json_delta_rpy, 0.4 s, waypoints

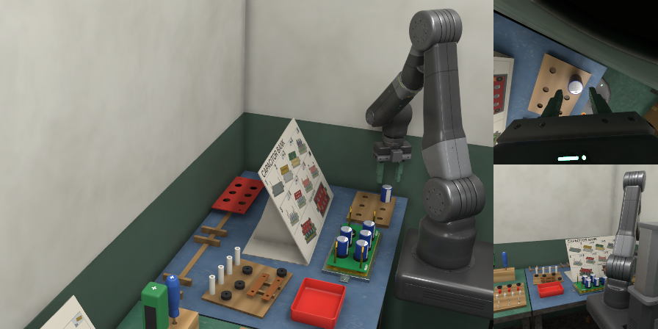R 255 -315 874, 0 0 -100, -87 -50 0, 50. Base. Camera 108 1512 1766, 29 -85 -43, -94 -33 2

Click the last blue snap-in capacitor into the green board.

{"arm": {"position": {"x": 1.0, "y": 0.0, "z": -39.6}}, "base": {"forward": 0.1, "left": 0.0, "turn_left": 0.0}}
